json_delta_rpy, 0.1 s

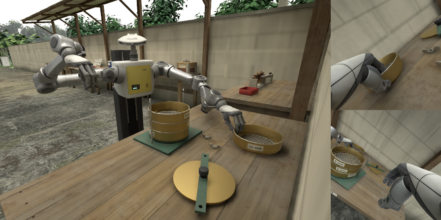R 542 -490 285, 24 6 -97, 94 24 25, 48, tips 13 19 134, 25 83 135, 6 83 135, -12 83 131. L 922 75 29, 44 -8 -89, -88 14 -45, 0, tips 17 -43 133, 24 -60 134, 6 -56 134, -12 -56 132. Base. Camera 1340 -701 424, -75 58 -32, 62 78 -2

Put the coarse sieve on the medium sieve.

{"left": {"position": {"x": -4.3, "y": -2.8, "z": 10.7}, "rotation": {"roll": 0.0, "pitch": 0.0, "yaw": -0.3}}}
